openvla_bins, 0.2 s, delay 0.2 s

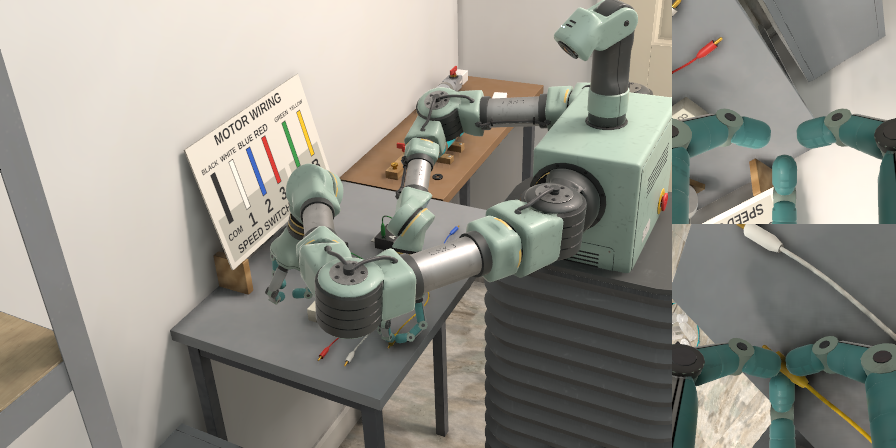R 110 230 1656, -15 99 8, 44 -1 90, 7, tips 0 -11 131, 10 5 132, -11 5 132. L -93 129 1549, -24 78 58, -51 41 -76, 22, tips 0 19 133, 16 -9 132, -17 -9 132. Base. Camera 1076, -9 -85 -52

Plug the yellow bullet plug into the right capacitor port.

128 120 123 128 128 128 0 128 128 128 128 128 128 128 128 128 128 128 128 128 128 128 39 128 128 128 128 128 128 128 128 128 128 128 128
